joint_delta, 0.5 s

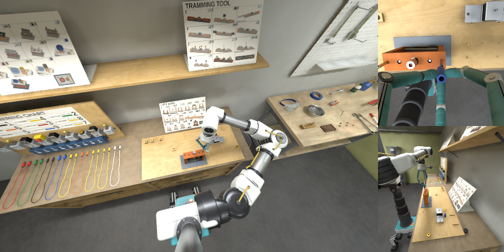R joints 93 60 -77 123 -82 102 6, 370 -199 271, 1 0 -100, -54 -84 -1, 10, tips 0 -12 198, 11 6 199, -9 5 199. Torso joints 438. Base. Camera 48 -24 1090, 53 -11 -84, -21 -98 0

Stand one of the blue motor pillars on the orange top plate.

R490510500514504496490490t500508497i486492494m514494494 B500500500
